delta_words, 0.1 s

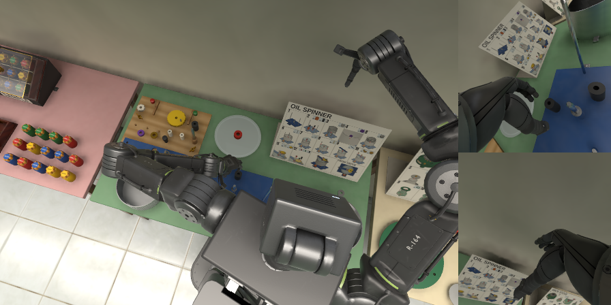R 370 639 493, 0 100 0, 52 0 86, 81, tips 13 -10 103, 18 89 104, 3 90 105, -11 90 102, -24 88 86. L 47 1110 342, -2 100 -4, -83 -4 -56, 48, tips 12 -9 105, 20 -70 106, 5 -69 105, -9 -34 55, -18 -32 49. Base. Camera 2055, 3 93 36, 100 -3 0

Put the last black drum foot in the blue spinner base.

R right 0 tipaway 0 L left 41 up 14 away 63 tipleft 1 open 1t500500500i500500500m500500500r500500501l500500501 B500500500
